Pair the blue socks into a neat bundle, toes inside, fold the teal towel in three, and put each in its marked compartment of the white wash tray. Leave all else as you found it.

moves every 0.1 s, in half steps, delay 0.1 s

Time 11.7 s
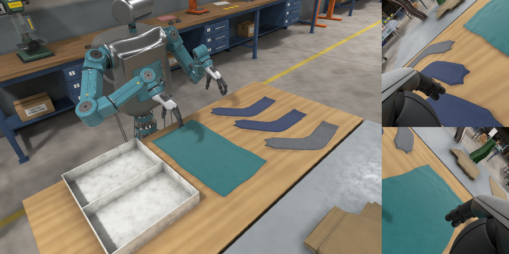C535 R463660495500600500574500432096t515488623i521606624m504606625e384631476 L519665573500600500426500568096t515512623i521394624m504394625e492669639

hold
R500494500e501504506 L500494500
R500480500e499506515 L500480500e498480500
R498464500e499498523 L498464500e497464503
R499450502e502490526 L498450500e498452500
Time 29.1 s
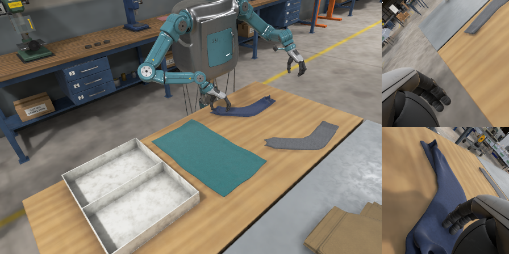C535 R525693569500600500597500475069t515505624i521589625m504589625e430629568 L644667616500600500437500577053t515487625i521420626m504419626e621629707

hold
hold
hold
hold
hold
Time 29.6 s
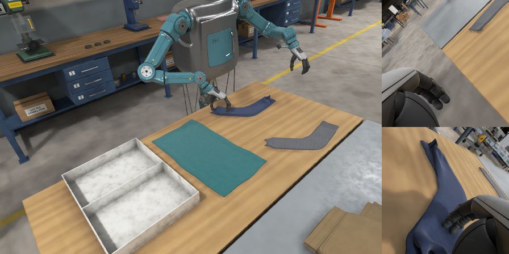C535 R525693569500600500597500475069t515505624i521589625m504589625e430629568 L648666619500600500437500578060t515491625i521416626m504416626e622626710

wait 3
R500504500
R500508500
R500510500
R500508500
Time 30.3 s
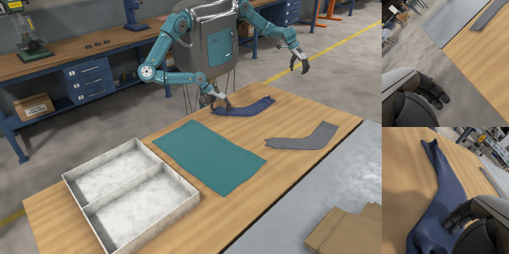C535 R525694569500600500597500475069t515505624i521589625m504589625e430630568 L648666619500600500437500578060t515491625i521416626m504416626e622626710

R498508500
R498510500500500502500t500503500i500498500m500499500 L500502500
R500508500t501509500i500495500m500497500
R502508500t500505500m500496501
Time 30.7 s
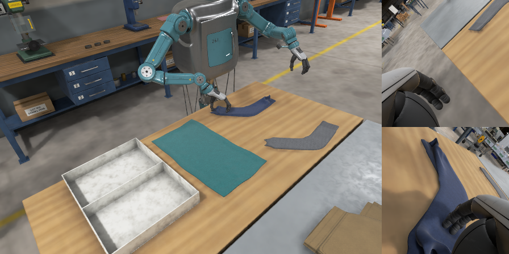C535 R525695569501600500597499475069t515505624i521589625m504588624e430630568 L648666619500600500437500578060t515491625i521416626m504416626e622626710

R502508500t501511500i500492500m500496501
R502508500t501524497i500483499m501491500
R502508500t503537491i500474496m501486498
R502508500t503534489i500474494m501484497
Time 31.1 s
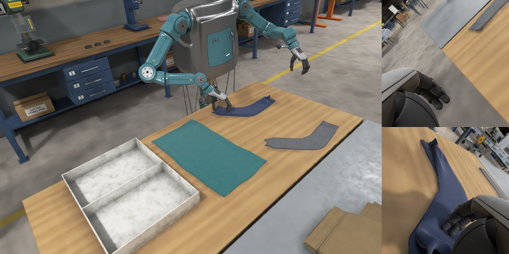C535 R526695569501600500597499475048t516519624i521581625m504583625e431631568 L648666619500600500437500578060t515491625i521416626m504416626e622626710

R501508498t501518494i500483496m500487498
R503506497t500503499i500494499m500494500
R506506499t498490504i500502502m500501502
R505506497t498480506i500510503m500505503
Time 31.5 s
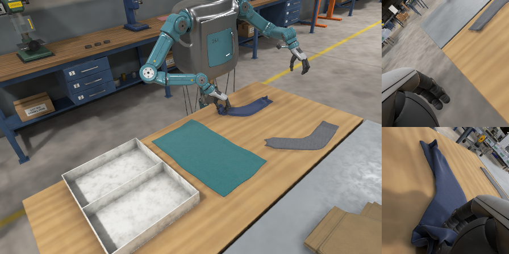C535 R527695569500600500597500475004t518545618i521561622m505567622e432632568 L648666619500600500437500578060t515491625i521416626m504416626e622626710

R505506497t498478506i500513503m500507503 L500500500
R503506497i500511503m499505503
R503508497t499490502i500509503
R503510497t500501500i500504501
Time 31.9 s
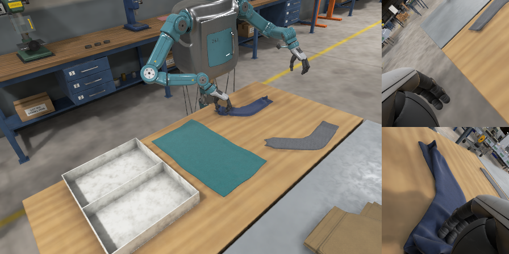C535 R528695568501600500597500475029t515525624i521568624m504569624e433632568 L648666619500600500437500578060t515491625i521416626m504416626e622626710

R503510497t500509499i500499500m500501501
R505510497t501521495i500492498m500497499
R505508497t503532489i500484495m501493497
R505506497t504536483i499478491m501490496
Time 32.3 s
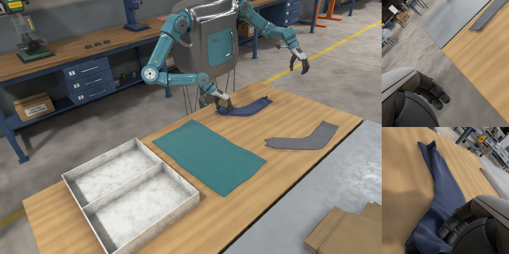C535 R530695568501600500597500475020t515531623i521566624m504568624e435633568 L648666619500600500437500578060t515491625i521416626m504416626e622626710

R503506497t503525487i499483493m500491497
R503506497i500483493m500493498
R505506497t503523488i500482493m500493499
R506508499i500481492m500493498
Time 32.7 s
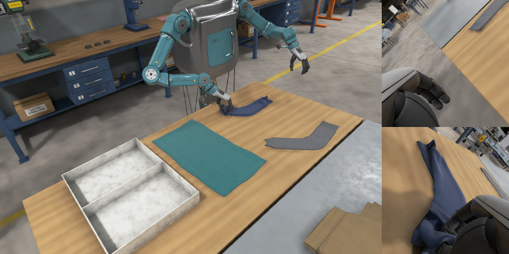C535 R531695568500600500597500475001t516545619i520560623m504561622e436634568 L648666619500600500437500578060t515491625i521416626m504416626e622626710

R506508499t503524487i499480492m500492498
R505508497t504525487i500479492
Rm501492497
Rt504526486i500478491m501491497
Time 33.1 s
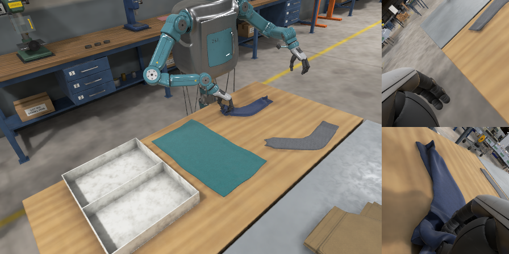C535 R532695568500600500597500475000t516545620i519560623m504560623e437635568 L648666619500600500437500578060t515491625i521416626m504416626e622626710

Rt503527485i499477490
hold
Rm500490496
R498510500t503528484
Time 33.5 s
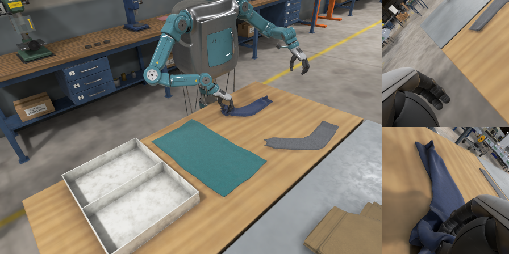C535 R533695567501600500597499475000t518545621i524559624m505560624e437635568 L648666619500600500437500578060t515491625i521416626m504416626e622626710

Rt503529484
Ri494480491
R498504500501496504500m501490496
R504482501500486510500t504529483i495478490m501489495
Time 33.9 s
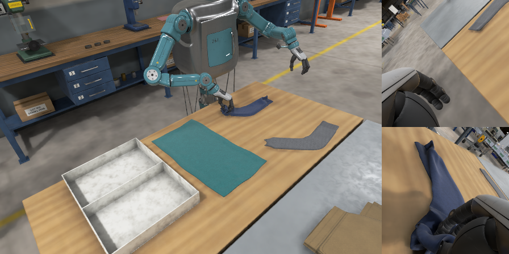C535 R533695567500600501597500475000t515545621i523558624m504559624e437635568 L648666619500600500437500578060t515491625i521416626m504416626e622626710

R513460501501476514500i499476489
R526442504502470516500
R535440508502468518500t505530483
R547446509502468518500m500489495
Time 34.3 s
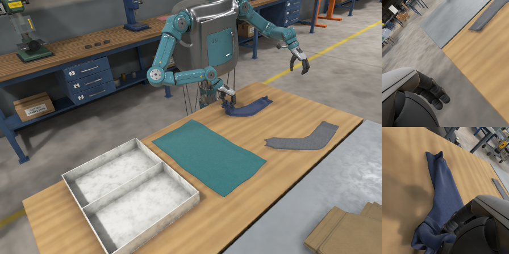C535 R535688568492600500599508489000t514545621i520559625m505559624e443633561 L648666619500600500437500578060t515491625i521416626m504416626e622626710

R558454509500470516500
R568464510499470515500i501475488
R573478513497472515500t506530482m501488495
R574500515497472515500
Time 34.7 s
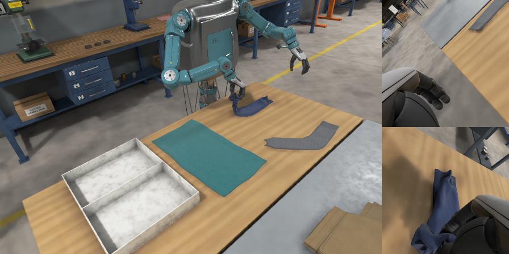C535 R548677570479598497597521515000t514545621i519559625m504559624e462634553 L648666619500600500437500578060t515491625i521416626m504416626e622626710

R574520515497472515500
R571532514495470514500
R567538513495470514500
R562540512493470514500
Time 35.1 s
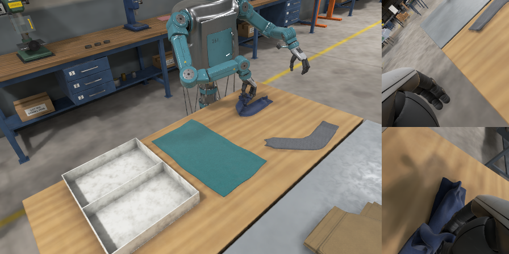C535 R563681573469595488588533534000t515545622i519559625m504558624e485634554 L648666619500600500437500578060t515491625i521416626m504416626e622626710

R556538511493470512500
R550530511492472510500
R541520509494476510500
R524510506497486505500
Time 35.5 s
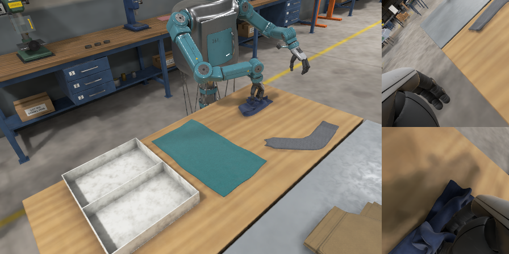C535 R574689574464590477576543549000t515545622i519559625m504558624e503632559 L648666619500600500437500578060t515491625i521416626m504416626e622626710

hold
hold
hold
hold
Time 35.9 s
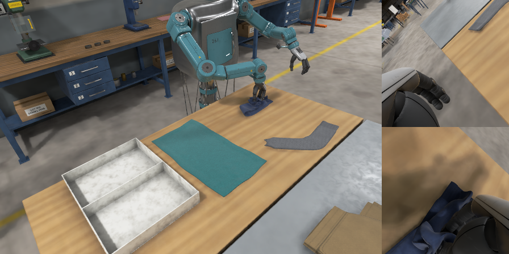C535 R576689575464590475573544552000t515545622i519559625m504558624e508631561 L648666619500600500437500578060t515491625i521416626m504416626e622626710

Rt504526486i501477490m501490496
R500498500t502511495i501487495m500496498
Rt501489502i502502500m500505501
R502498500t500489503i502501501m500502501
R502498500t500482503i502508501m500508501
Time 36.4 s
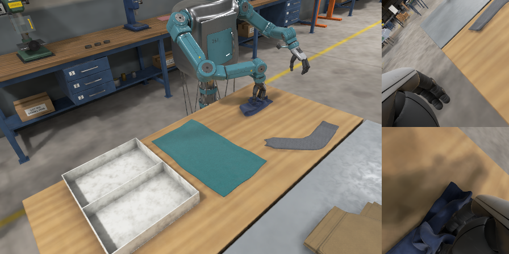C535 R576689575464590475573544552004t515541623i520559625m504560625e508631561 L648666619500600500437500578060t515491625i521416626m504416626e622626710

R502494500500500498500t500491501i501504500m500502500
R505482503507504488500t500491500i501507500m500507500
R512468505515510478500t500500499i500501500m500501500
R514462507518512473500t500495500i500505500m500506500
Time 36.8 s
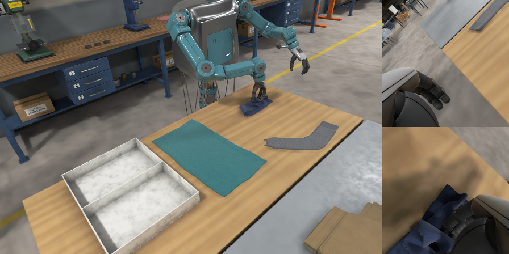C535 R578686575469593479577538552024t515527624i521566625m504566625e506631560 L648666619500600500437500578060t515491625i521416626m504416626e622626710

R509464504516512471500t500498500i500501500m500502500
R487474487512518474500t500493500i500507500m500507500
R462488470511526479500t500498500i500502500m500502500
R446498457508530484500t500493500i500507500m500506500
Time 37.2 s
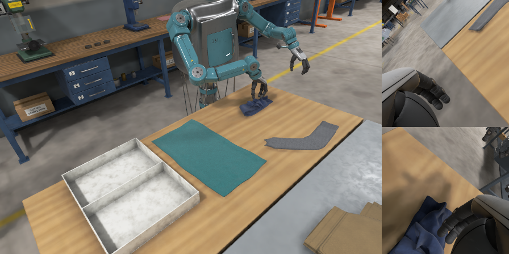C535 R578680575486599491588517545033t515523624i521571626m504571625e496634557 L648666619500600500437500578060t515491625i521416626m504416626e622626710

R439502453507532486500t500498500i500502500m500502500
R437504451505532486500t500493500i500506500m500506500
R439508453505530486500t500498500i500501500m500502500
R455528466503524489500t500495500i500504500m500504500
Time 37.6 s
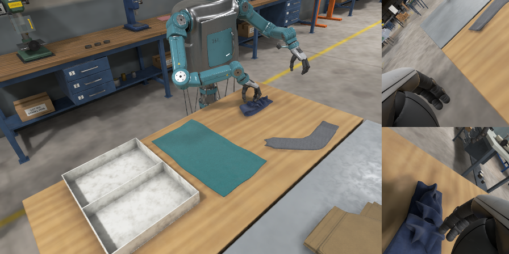C535 R565680565496600498597505524043t515518624i522576626m504576625e476637555 L648666619500600500437500578060t515491625i521416626m504416626e622626710

R472550478502514493500
R487556489500506498500
R497546497500502500500
R500526502
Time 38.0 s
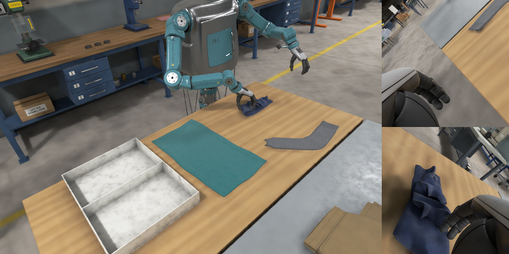C535 R560690561500600500599500514049t515514624i522579626m504579625e465638558 L648666619500600500437500578060t515491625i521416626m504416626e622626710

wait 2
R500500500
hold
R500502500
R500506500
R500510500
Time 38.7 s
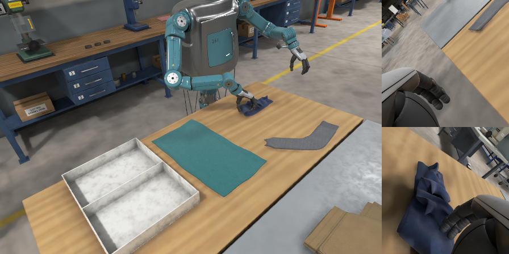C535 R560692561500600500599500514049t515514624i522579626m504579625e465639559 L648666619500600500437500578060t515491625i521416626m504416626e622626710

R500510500
R500510500
R498508500i499501500
R498508500m500501500
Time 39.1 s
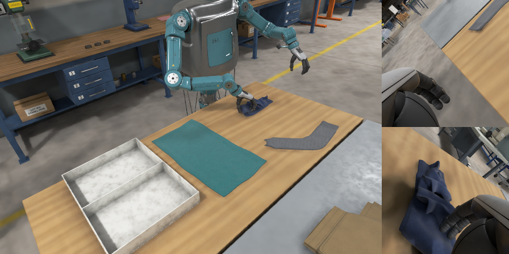C535 R560693561500600500599500514049t515514624i521579625m504579625e465640559 L648666619500600500437500578060t515491625i521416626m504416626e622626710

hold
R500508500t500503500i500499500m500499500
Rt501510499i500495499m500497499
R500508500t500503500i500498500m500499500
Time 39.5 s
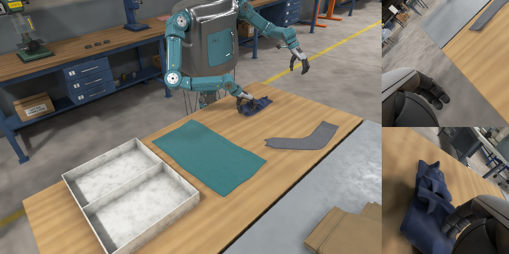C535 R560694561501600500599499514049t515514624i521578625m504579625e465640559 L648666619500600500437500578060t515491625i521416626m504416626e622626710

Rt501509499i500494500m500497500
R498508500t500498501i500501501m500501501
R500510500t500508499i500495500m500498500
R502510500t501519496i500487498m500493499
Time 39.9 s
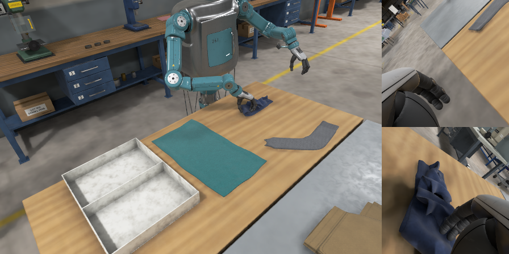C535 R561694561501600500599499514039t516522624i521576625m504576625e466640559 L648666619500600500437500578060t515491625i521416626m504416626e622626710

R502510500t503531490i499479495m501489497
R502508500t503531487i499476493m501487496
R502508501t502517493i500484495m500491498
R504508501t501510497i500489497
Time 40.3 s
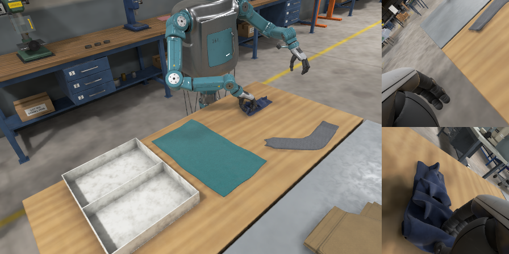C535 R562694561501600500599499514007t517543619i520563623m504567623e467640559 L648666619500600500437500578060t515491625i521416626m504416626e622626710

R504508501t500507498i500491498m500497500
R504508501t500510497i500490498m500496500
R504508501t500508497i500491498
R504508501t501514495i499488497m500494499
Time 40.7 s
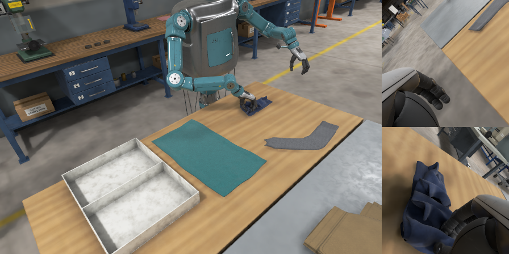C535 R563694561501600500599499514004t517543620i521560623m504563623e468640560 L648666619500600500437500578060t515491625i521416626m504416626e622626710

R505510503t501514495
R507508502t503524488i499482492m500490496
Ri500481492
R504510501t503527486i500479491m501489496
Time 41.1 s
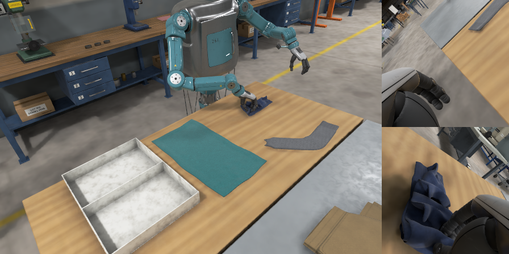C535 R564694562501600500599499514002t517542621i520559624m504561624e469640560 L648666619500600500437500578060t515491625i521416626m504416626e622626710

R507510502t503528485i499479490
R505508503m501488495
Rt502530484i494480491
R500510500i498478490m500487495
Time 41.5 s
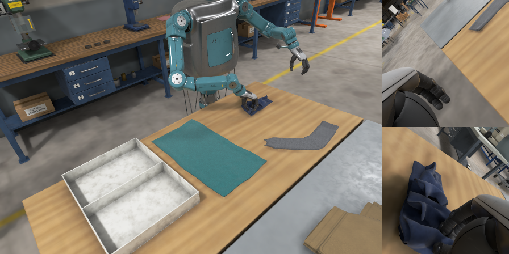C535 R566694562501600500599499514002t516543621i521558624m504561625e470641560 L648666619500600500437500578060t515491625i521416626m504416626e622626710

Ri501477490
Ri500476489m501487494
Rt504530483
Rt504531483m501487494
R497508503
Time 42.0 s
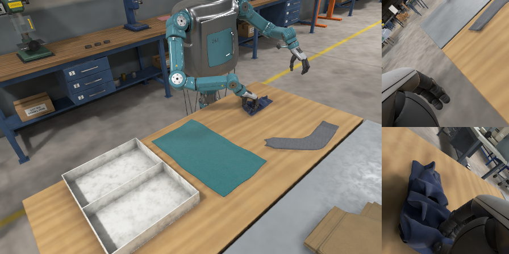C535 R566694562501600500599499514001t517543621i523558624m505560625e471641560 L648666619500600500437500578060t515491625i521416626m504416626e622626710

R502488508500494508500
R508460515497484513500i496476489
R519438520497480515500m500486493
R528430522497480515500t503531482i496475488m500486493
